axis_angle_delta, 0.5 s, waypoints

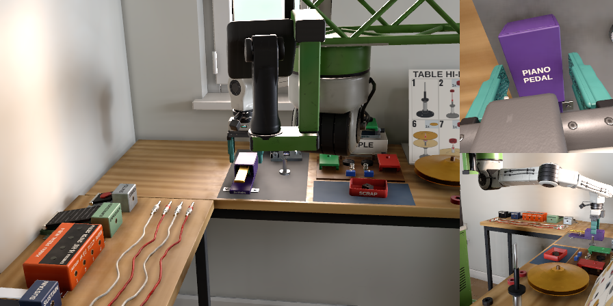R 504 -560 52, 0 0 -100, -100 10 0, 75. Base. Camera 440 941 633, 7 -93 -35, -100 -6 -4

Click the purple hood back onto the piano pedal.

position: 0.2 2.1 8.3; rotation: -0.29 0.47 -0.83 0.4; gripper: 9.4
base: 0.0 0.1 0.0
